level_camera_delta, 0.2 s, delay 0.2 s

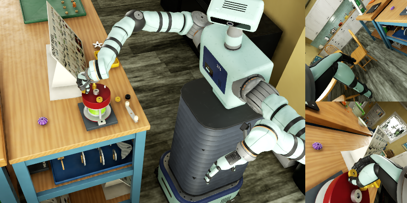R -205 1034 1021, 0 100 0, -66 0 75, 16, tips 13 25 104, 20 55 105, 5 53 105. L 288 940 582, 0 100 0, 91 0 40, 81, tips 13 10 103, 18 -89 104, 3 -90 105. Base. Camera 1188, 6 73 68, 100 -8 0

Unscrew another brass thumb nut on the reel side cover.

R499500501499423500484t505533483i497483494m500485493 L500500501 B500500500
